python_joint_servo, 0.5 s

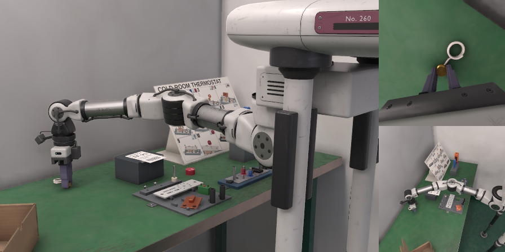R joints 11 96 -101 49 -77 86 -4, 902 159 817, -2 1 -100, 66 -75 -2, 23. Torso joints 553. Base. Camera -301 830 1284, 69 -69 -21, -71 -70 -1
arm.servo_j([0.188, 1.672, -1.768, 0.856, -1.343, 1.498, -0.068])
arm.gripper.move(0.023)
torso.move(0.553)
base.move(0.000, 0.000, 0.000)

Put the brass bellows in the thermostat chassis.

arm.servo_j([0.260, 1.777, -1.718, 0.986, -1.297, 1.571, -0.006])
arm.gripper.move(0.019)
